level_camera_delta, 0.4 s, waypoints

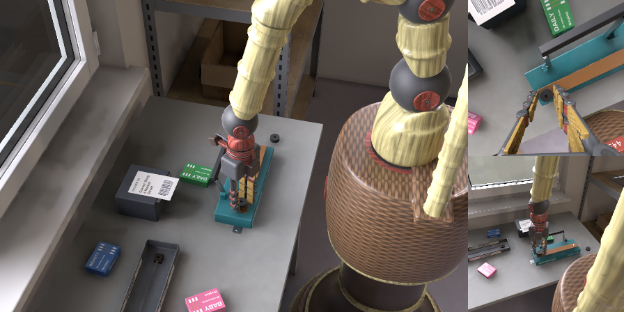R 2 1273 1059, 0 100 0, 62 0 78, 34. Camera 2098, -1 72 69, 100 1 0

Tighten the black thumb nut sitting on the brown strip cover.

R500500500500539500487
